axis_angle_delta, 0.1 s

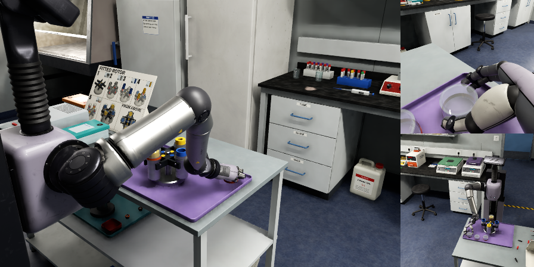R 627 -137 30, 68 36 -64, 46 -89 -1, 49, tips 13 8 105, 20 70 106, 5 70 105, -8 34 56. Base. Camera -280 -741 627, 72 59 -38, 63 -77 0

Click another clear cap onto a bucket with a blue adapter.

position: 0.0 0.0 0.0; gripper: 2.9; thumb: 0.3 3.7 -1.0; index: -0.1 -1.9 -0.3; middle: 0.0 -1.8 -0.5; ring: 0.0 0.0 -0.2
base: 0.0 0.0 0.0
